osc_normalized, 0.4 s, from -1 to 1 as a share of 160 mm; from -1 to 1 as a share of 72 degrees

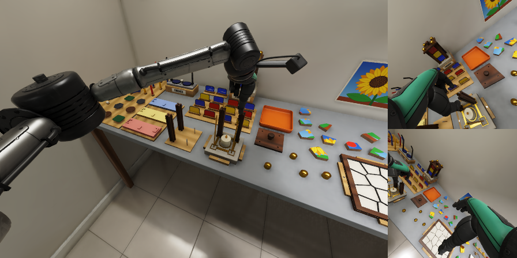R 408 -364 418, 1 0 -100, 100 -1 1, 96, tips 15 -12 123, 21 106 124, 4 106 125, -13 107 122, -28 104 102. L 583 -72 184, 1 -2 -100, -96 28 -2, 21, tips 15 -21 124, 15 -72 126, 6 -43 74, -10 -40 66, -22 -39 59. Base. Head 9 33. Camera 161 13 462, 72 13 -68, 15 -99 -3

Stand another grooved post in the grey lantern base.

[0.000, 0.000, 0.000, 0.000, 0.000, 0.000, -1.00, 0.000, 0.000, 0.000, 0.000, 0.000, 0.000, 0.000, 0.000, 0.000, 0.000, 0.000, 0.000, 0.000, 0.000, 0.000, 0.105, 0.462, -0.032, 0.006, 0.007, -0.001, 0.55, 0.000, 0.000, 0.000, 0.000, 0.000, 0.000, 0.000, 0.000, 0.000, 0.000, 0.000, 0.000, 0.000, 0.000, 0.000, 0.000, 0.000, 0.000, 0.000, 0.000]
